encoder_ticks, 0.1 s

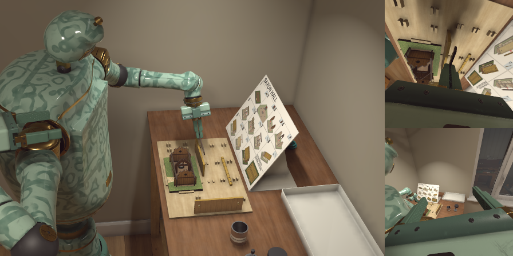R joints 86 66 55 144 -96 144 -5, 108 -295 624, 84 53 -8, 53 -82 21, 110. L joints -2 54 5 95 102 -91 -50, 394 438 114, 24 -36 -90, 95 27 15, 3. Torso joints 417. Base. Camera 500 -1187 1276, -7 82 -57, 99 11 5
3030,2801,2679,3681,953,3689,1991,110,2025,2658,2105,3129,3213,1007,1476,3,417,0,0,2048

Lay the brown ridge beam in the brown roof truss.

3029,2801,2679,3681,952,3689,1991,110,1899,2627,2178,3295,3131,1069,1516,0,417,0,0,2048
